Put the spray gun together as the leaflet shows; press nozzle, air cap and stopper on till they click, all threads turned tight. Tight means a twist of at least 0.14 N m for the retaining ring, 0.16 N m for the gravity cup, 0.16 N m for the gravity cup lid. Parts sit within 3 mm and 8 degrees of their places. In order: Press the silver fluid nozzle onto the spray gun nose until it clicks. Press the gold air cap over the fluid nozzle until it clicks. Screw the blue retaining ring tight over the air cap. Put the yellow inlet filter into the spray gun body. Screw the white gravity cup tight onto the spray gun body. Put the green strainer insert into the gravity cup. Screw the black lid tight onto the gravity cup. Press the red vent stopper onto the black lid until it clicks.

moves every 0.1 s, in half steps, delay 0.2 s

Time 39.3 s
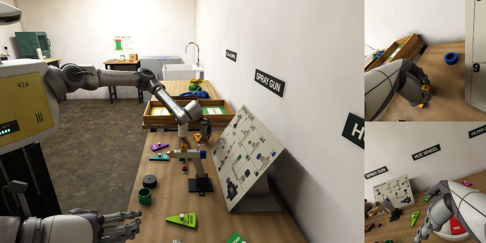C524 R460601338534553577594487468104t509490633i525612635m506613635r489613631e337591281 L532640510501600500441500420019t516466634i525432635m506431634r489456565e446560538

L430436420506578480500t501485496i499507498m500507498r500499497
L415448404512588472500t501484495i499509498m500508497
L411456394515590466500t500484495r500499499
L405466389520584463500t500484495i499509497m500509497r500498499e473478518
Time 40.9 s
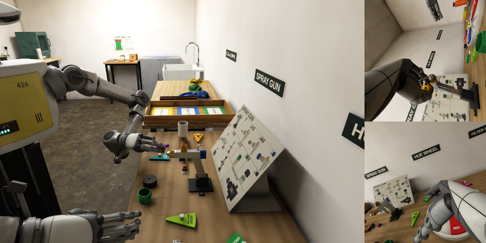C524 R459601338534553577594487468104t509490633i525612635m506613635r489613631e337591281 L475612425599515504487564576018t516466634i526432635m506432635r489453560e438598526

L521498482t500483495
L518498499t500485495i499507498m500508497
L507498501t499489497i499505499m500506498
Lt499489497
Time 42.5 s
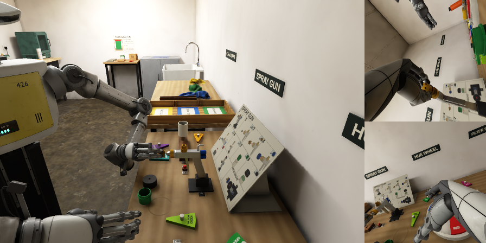C524 R459601338534553577594487468104t509490633i525612635m506613635r489613631e337591281 L478611419600500503497561579019t516466634i526432635m506431635r489453560e441601520

L510500502513500496500t499489497
L510498502509500497500t499488497
L511498500504500499500t499488497
L510498502t499488497
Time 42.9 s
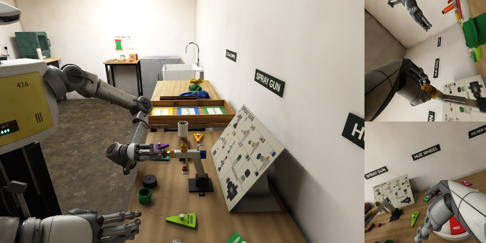C524 R459601338534553577594487468104t509490633i525612635m507613635r489613631e337591281 L480611419600497503499554584019t516466634i526432635m506432635r489453560e442598521

L507498501t499488496
Lt498488496
L500498500t498488496
Lt498488497
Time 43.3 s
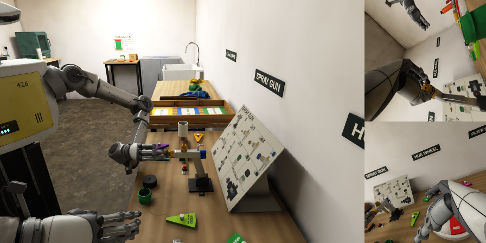C524 R459601338534553577594487468104t509490633i525612635m506613635r489613631e337591281 L482611419600497503499553585019t516466634i526432635m506432635r489453560e443598521

Lt498489497
Lt498489497
Lt498488496
Lt498488496
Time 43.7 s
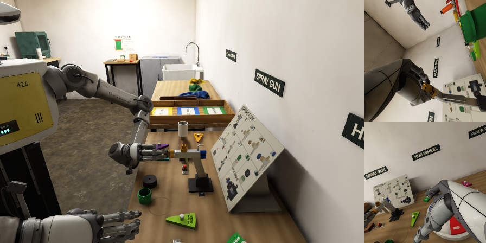C524 R459601338534553577594487468104t509490633i525612635m506613635r489613631e337591281 L482611419600497503499553585019t516467634i526432635m506432635r489453560e443598521

Lt498488496
Lt498489497m501506497
L501498501t499483495i498509497m500509496r500501500
L504496501t499480494i498510497m500510496
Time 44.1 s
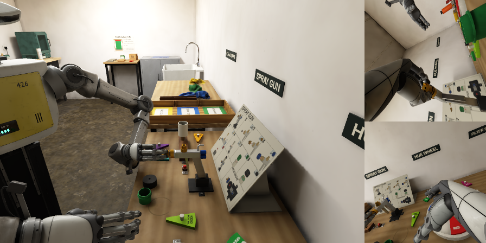C524 R459601338534553577594487468104t509490633i525612635m506613635r489613631e337591281 L482611419600497503499553585019t516466634i526432635m507432635r489453560e443598521

L510496502t499479493
L511498500t499479493
L516498502t499478493i498510497m500510496
L518498502t500475491i498512496m499511495
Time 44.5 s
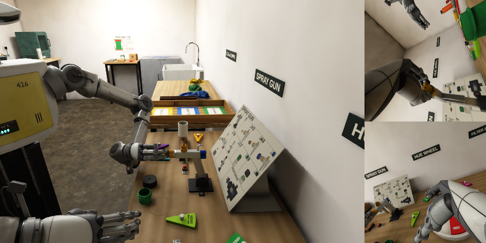C524 R459601338534553577594487468104t509490633i525612635m507613635r489613631e337591281 L484611419600497503499553585018t516466634i525433635m507432635r489454560e443597521

L521498502t500472489i498513496m499512495
L521498502t501470488i498513495m499513495
L521498504t503470488
Lt503469488
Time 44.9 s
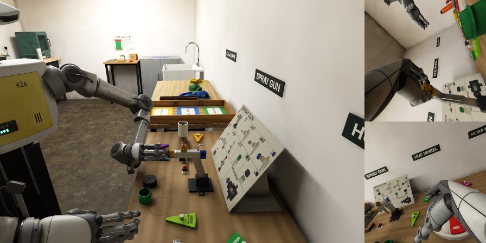C524 R459601338534553577594487468104t509490633i525612635m506613635r489613631e337591281 L484611419600497502500553585017t516467634i525434634m507433633r489454560e443597521

L521498504500498500500t503469488
Lt503469488e510490496
Lt503469488
Lt503469488
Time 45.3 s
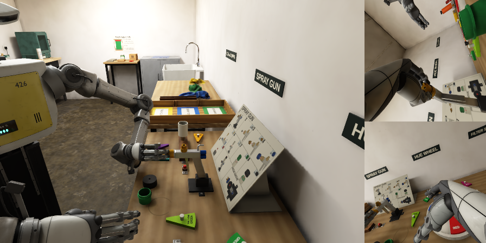C524 R459601338534553577594487468104t509490633i525612635m507613635r489613631e337591281 L484611419600497502500553585017t516467634i525434634m507434633r489454560e444596521

Lt503469488
L518498504t501484495i499506498m500506498
L516498502t500499500i500501500m500501500
L510498502500500500500t500501500i500499500m500499500
L504498501
L501498501t500500499i500499500m500498501
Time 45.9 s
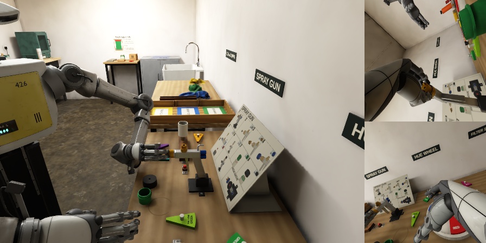C524 R459601338534553577594487468104t509490633i525612635m507613635r489613631e337591281 L485611419600497503500553585019t515469634i525434634m507434632r489454560e444596521

L499498501i500499500m500498501
L497498500t499504500i500495500m500493502r500500501
Lt499509500i500488500m500487502r500502505
Lt498509500i500490501m500485503r500501506
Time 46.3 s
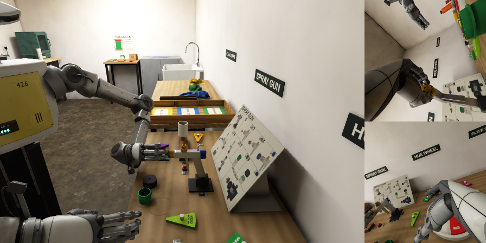C524 R459601338534553577594487468104t509490633i525612635m507613635r489613631e337591281 L484611419600497503500553585023t515471634i525431634m506432633r489454560e444596521

Lt499505500i500494501m500494501r500501506
Lt500500501m500500501r500501506
L489498500r500501505
L473498498t500499500
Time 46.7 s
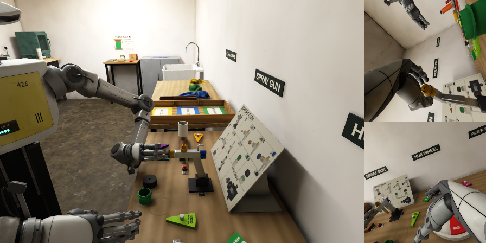C524 R459601338534553577594487468104t509490633i525612635m507613635r489613631e337591281 L484611419600497503500553585043t514479634i525421635m506419635r489455567e444596521

L453498501t500503500i500496500m500497500
L436498503497500500500t499506499i500493500m500493500
L423494519489500503500t499506500e476524507
L413488543479500507500e466518522
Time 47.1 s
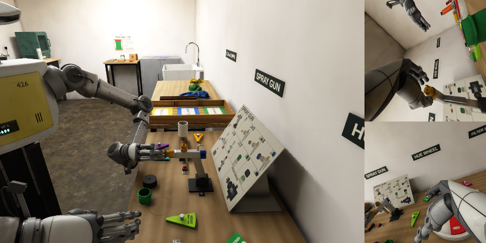C524 R459601338534553577594487468104t509490633i525612635m506613635r489613631e337591281 L478611419600497502500553585043t514479634i525420635m506420635r489456571e441600521

L431480576464498512500e460496548
L466472606452496519500e461464569
L507470622445494523500e471432582
L538470625446492528500e479408582
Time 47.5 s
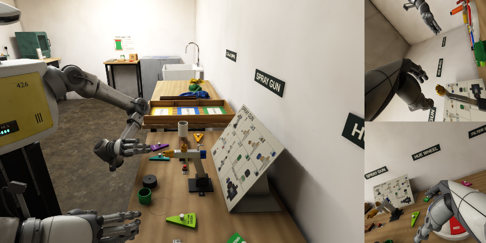C524 R459601338534553577594487468104t509490633i525612635m507613635r489613631e337591281 L463608430600505503495568573054t513484634i525415635m506414635r489456571e433599530

L561474620449490531500e486394572
L574478613454486533500e494382559
L585482607459484535500
L594486602463482536500
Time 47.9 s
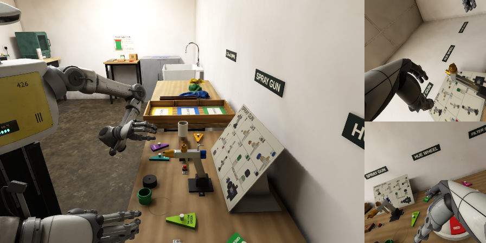C524 R459601338534553577594487468104t509490633i525612635m506613635r489613631e337591281 L472604454596527502475587543054t513484634i525415635m506414635r489456571e430576546

L599490596467482538500
L604494589471482539500
L609498583475482541500
L615502578480482542500
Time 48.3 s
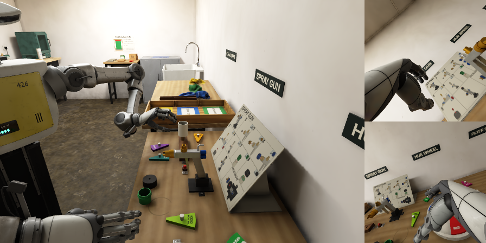C524 R459601338534553577594487468104t509490633i525612635m507613635r489613631e337591281 L491604475585553502448584517054t513484634i525415635m506414635r489456571e429548552

L618508572484484544500
L622514568488484545500
L625518562492486547500
L625524557494490548500
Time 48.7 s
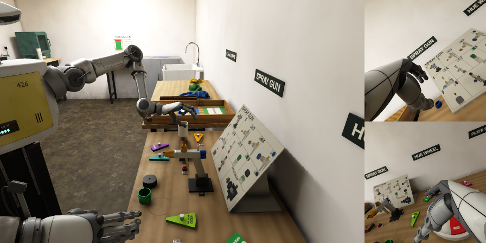C524 R459601338534553577594487468104t509490633i525612635m506613635r489613631e337591281 L514607490565576501424565500054t513484634i525415635m506414635r489456571e429531550

L625530548495492547500e540546481
L624538541497496545500e561562465
L623548531497500545500
L619562524498502544500
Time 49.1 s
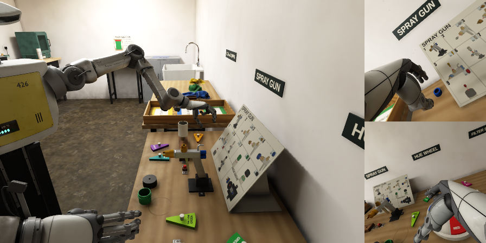C524 R459601338534554577594487468104t509490633i525612635m507613635r489613631e337591281 L539615501535594502407535492054t513484634i525415635m506414635r489456571e436539546

L600570511500506537500
L575568502501506527500
L545558501501504516500
L520540500
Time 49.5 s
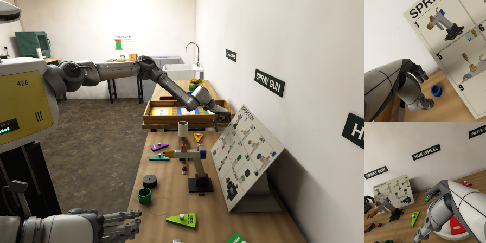C524 R460601338534554577594487468104t509490633i525612635m507613635r489613631e337590281 L562632506503600499400503496054t513484634i525415635m506414635r489456571e454551530

L504522501503500500500
L499508501
hold
L499498499
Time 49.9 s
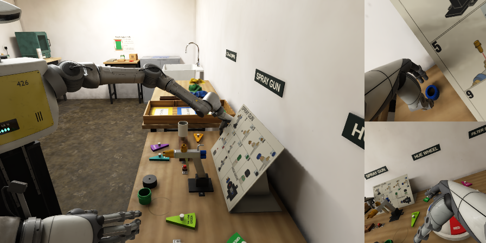C524 R459601338534554577594487468104t509490633i525612635m507613635r489613631e337590281 L564638506499600500400499497054t513484634i525415635m506414635r489456571e457557524

hold
hold
hold
hold
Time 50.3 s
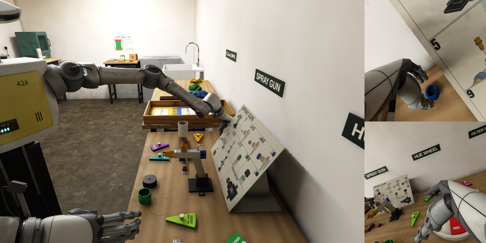C524 R459601338534553577594487468104t509490633i525612635m506613635r489613631e337590281 L565639506500600500400500496054t513484634i525415635m506414635r489456571e458557524

hold
L496506499
L496518499t501496500i500501500m500502500
L496524499t501493500i500505500m500506500
L496524499i500508500m500509500
L497520500t501495500i500510500
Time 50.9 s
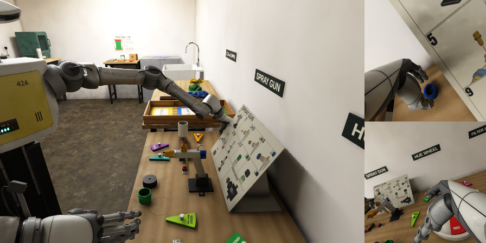C524 R459601338534553577594487468104t509490633i525612635m507613635r489613631e337590281 L565642506500600500400500496049t513481634i525416635m506416635r489456571e458559523

L496516499t501496500i500505500m500505500
L497508500499500499500t500501500i500501500m500504500
Lt500493499i500502500m500504499
L497498500t501484496i499506498m500507497r500500497
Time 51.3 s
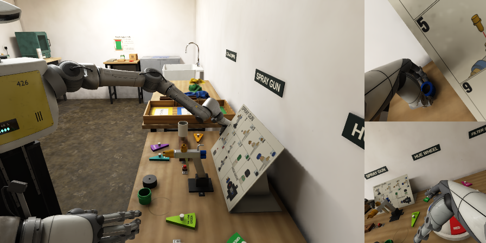C524 R459601338534553577594487468104t509490633i525612635m507613635r489613631e337590281 L564646506500600500400500496039t514478634i525423635m506423636r489456571e458562522

Lt502477494i499510497m500509496
L496494499t502479495i499509498r500500497
L497480500t501479495i499511498m500511497r500500497
L496464501t501480495r500500497
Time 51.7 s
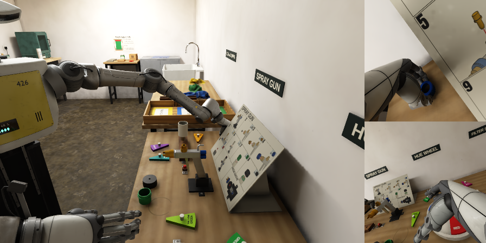C524 R459601338534554577594487468104t509490633i525612635m507613635r489613631e337590281 L564646506500600500400500496036t514475634i526424635m506424635r489456568e458562523

L483444503500500492500t501479495r500500497
L462430501502500484500t501479495r500499497
L431426501502502473500t501479495r500499497
L407430493500506463500t501479495r500499497
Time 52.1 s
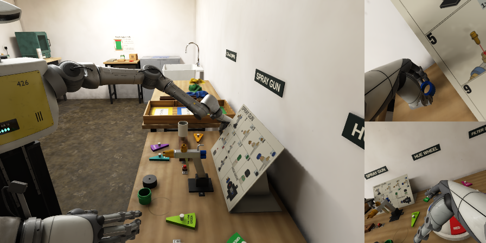C524 R459601338534553577594487468104t509490633i525612635m507613635r489613631e337590281 L560634506508600501400508496035t514475634i526424635m507424635r489455564e453555530

L391440478500510458500t501479495
L386450463502512456500t501479495r500499498
L383462449503514455500t501479495
L378468438506518452500t501479495r500499499e444492538
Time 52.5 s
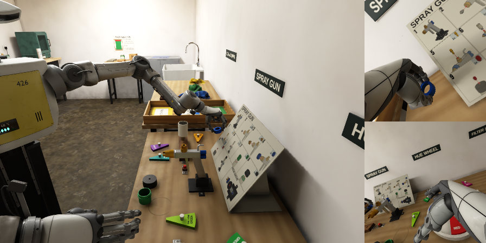C524 R459601338534553577594487468104t509490633i525612635m507613635r489613631e337590281 L542623503534594502406534502035t514476634i526424635m507424635r489455561e435547547

L376472428510520451500t501479495e463504525
L376476419512520452500t501479495
L382478414513520453500t501479495
L386484410517518455500t501479495
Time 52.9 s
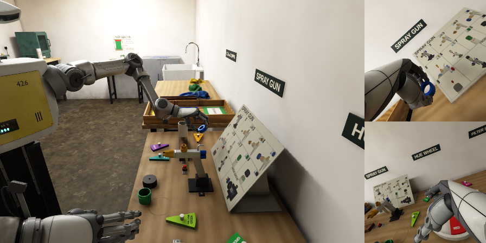C524 R459601338534553577594487468104t509490633i525612635m506613635r489613631e337590281 L516616486567574502427566518035t514476634i526424635m507424635r489454560e426547553

L392488404520518455500t501479495e487608493
L397492400522516456500t501479495e493616482
L402492394525516459500t501479495
L407494390526514461500t501479495
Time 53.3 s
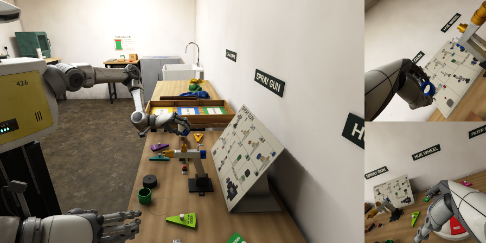C524 R459601338534553577594487468104t509490633i525612635m506613635r489613631e337590281 L498613469585553502450579534035t514476634i526424635m507424635r489454560e423567553

L411496386529512461500t501479495e499624445
L417498383530510462500t501479495e506618432
L424500379532510464500t501479495e511608422
L434500378530508465500t501479495e514600414
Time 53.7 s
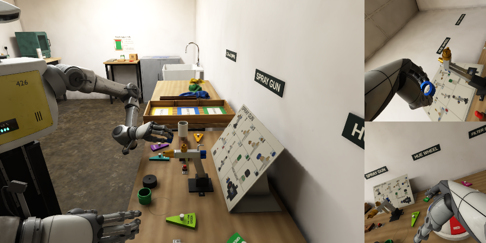C524 R459601338534553577594487468104t509490633i525612635m507613635r489613631e337590281 L478611443597524503479580556035t514476634i526424635m507424635r489454560e422592542

L452500385530506468500t501479495e518580413
L480502402526504475500t501479495e524556424
L504500429520504483500t501479495
L522500465t501479495
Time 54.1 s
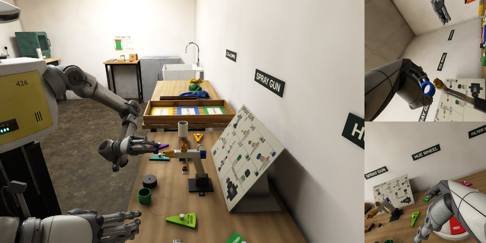C524 R459601338534553577594487468104t509490633i525612635m506613635r489613631e337590281 L471610423600504503495571570035t514476634i526424635m507424635r489454560e425610525

L524500490503502497500t501479495
Lt501479495
L501498501t501479495
Lt501479495
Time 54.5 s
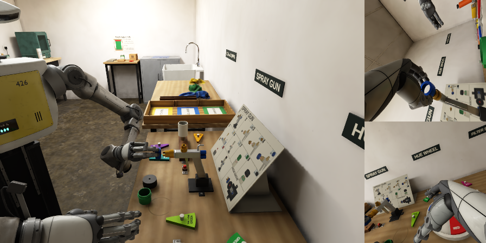C524 R459601338534553577594487468104t509490633i525612635m507613635r489613631e337590281 L475610419600500502498568573035t514476634i526424635m507424635r489454560e428610522

Lt501479495
Lt501479495
Lt501479495
Lt501479495
Lt501479495
Lt501479495
Lt501479495
Lt501479495
Lt501479495
L499500501t501479495
Lt501479495
Lt501479495
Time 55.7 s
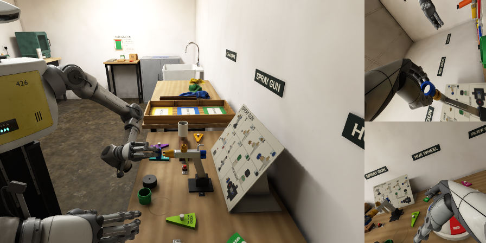C524 R459601338534553577594487468104t509490633i525612635m507613635r489613631e337590281 L475610419600500502498568573035t514476634i526424635m507424635r489454560e428610522

L499498501t501479495
Lt501479495
L500498500t501479495
L507498501t501479495
L516500502t501479495
L521500502t501479495
L524500502t501479495
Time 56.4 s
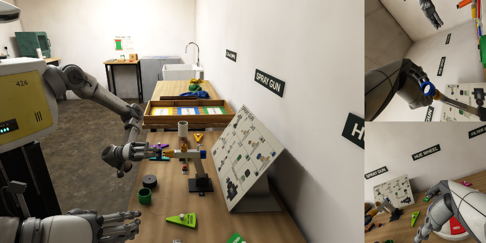C524 R459601338534553577594487468104t509490633i525612635m506613635r489613631e337590281 L476610419600500502498568573035t514476634i526424635m507424635r489454560e429610522

L524500502t501479495
L521500502t501479495
L518498502t501479495
L513498502t501479495
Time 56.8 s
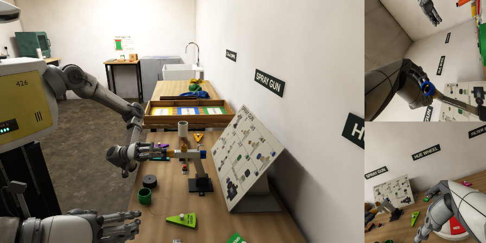C524 R459601338534553577594487468104t509490633i525612635m507613635r489613631e337590281 L481611419600500502498568573035t514476634i526424635m507424635r489454560e431608522

L507498501t501479495
Lt501479495
Lt501479495
Lt501479495
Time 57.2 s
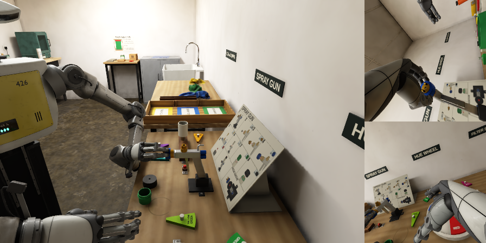C524 R459601338534553577594487468104t509490633i525612635m506613635r489613631e337590281 L484611419600500502498568573035t514476634i526424635m507424635r489454560e431607522

Lt501479495
L501498501t501479495
L507498501t501479495
L510498502t501479495
L508498500t501479495
Lt501479495
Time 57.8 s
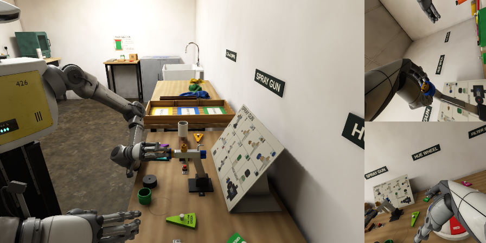C524 R459601338534553577594487468104t509490633i525612635m507613635r489613631e337590281 L486611419600500502498568573035t514475634i526424635m507424635r489454560e432607522

Lt501479495
Lt501479495
Lt501479495
L501498501503498500500t501479495
L501498501523498500500t501479495e513482507
L501498501548500501500t501479495
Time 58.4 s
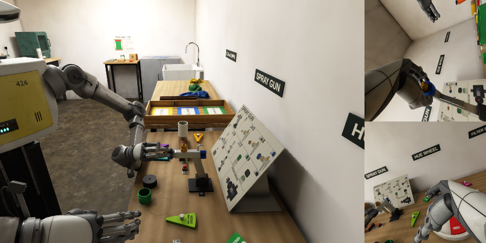C524 R459601338534553577594487468104t509490633i525612635m506613635r489613631e337590281 L486611419600500502498568573035t514476634i526424635m507424635r489454560e432607522

L501498501576500501500t501479495m500510497
L500498503598500503500t501479495e534436526
L500498503606500503500t501479495
L501498501607500504500t501479495e558434491
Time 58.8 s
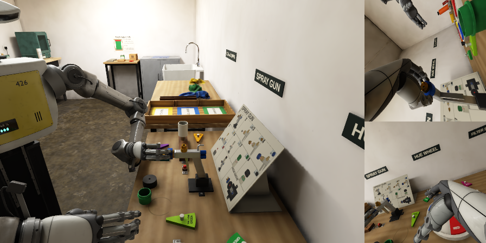C524 R459601338534553577594487468104t509490633i525612635m507613635r489613631e337590281 L486611419600500503497534594035t514475634i526424635m507424635r489454560e437598527

L501498501607500504500t501479495
L501498501609500503500t501479495e577444447
L501498501609500503500t501479495
L501498501610498504500t501479495
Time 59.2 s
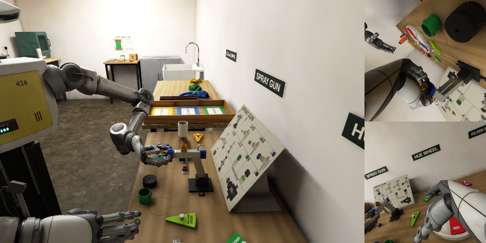C524 R459601338534553577594487468104t509490633i525612635m507613635r489613631e337590281 L486611419600499503497460592035t514475634i526424635m507424635r489454560e449586522

L500498500609498506500t501479495
L500498500605498504500t501479495
L499498501583498502500t501479495
L499498501558498502500t501479495e529486430
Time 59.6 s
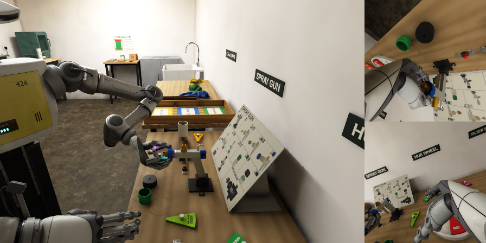C524 R459601338534553577594487468104t509490633i525612635m507613635r489613631e337590281 L486611419600499502499405530035t514476634i526425635m507424635r489454560e463580503

L500498503544498502500t501479495
L499498499538498502500t501478495e526468444
L499500499538498502500t501479495e546408424
L499500499544498502500t500488498i499506499m500505499e553366400
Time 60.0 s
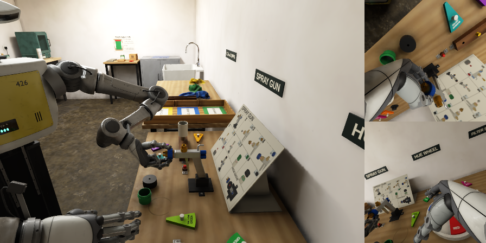C524 R459601338534553577594487468104t509490633i525612635m507613635r489613631e337590281 L486611419600500502500400497035t514476634i526425635m507424635r489454560e469576490

L500498500554498501500t500499500i500501500m500501500e542358377
L501496501549498502500t500500499i500499500m500499500e521394390
L501496501527498502500i500499500m500499500
Lt500501500i500499500m500499500
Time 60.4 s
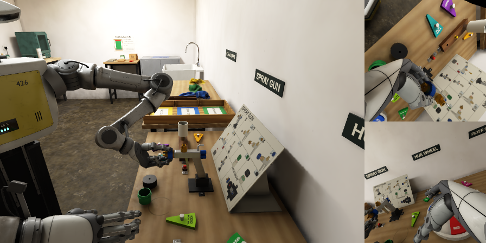C524 R459601338534553577594487468104t509490633i525612635m506613635r489613631e337590281 L486611419600499501499407464037t514477634i526424635m507424635r489454560e477551469

Lm500499500
Lt499505501i499496500m500495500
Lt499504500i499495500m500494500r500502505
Lt500502500m500496500r500503507
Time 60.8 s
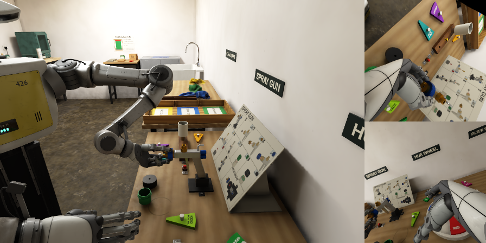C524 R459601338534553577594487468104t509490633i525612635m507613635r489613631e337590281 L486611419600499502500409458041t514478634i526422635m507422636r489454560e477550467

L499498501497500500500r500503507e500492494
L499498501475500500500r500501506e501472507
L499498501445500498500r500500504
L497500503414500498500e495498586
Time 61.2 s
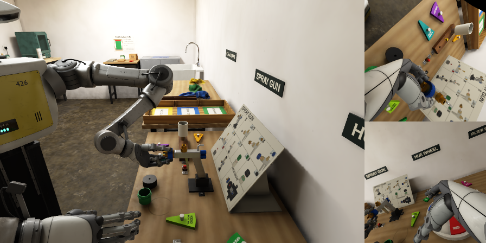C524 R459601338534553577594487468104t509490633i525612635m507613635r489613631e337590281 L487611419600499502500408460048t513481634i525417635m507417636r489457567e477547468

L499500504393500499500r500500502e483526629
L499498504380500497500r500500501
L499496504378502496500
L497500503377502494500
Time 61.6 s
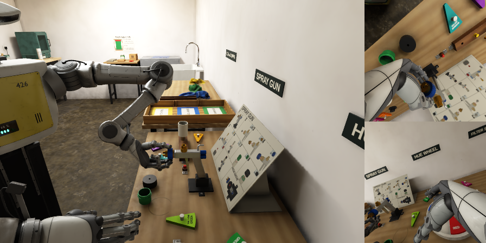C524 R459601338534553577594487468104t509490633i525612635m506613635r489613631e337590281 L487611419600500504499403523048t513481634i525417635m507417636r489457571e474551490

L499498501378502493500e449558603
L497500503378502493500
L497500503381504493500t500498500i500501500m500502500e460564548
L497502503395504493500t501495500i500505500m500506500
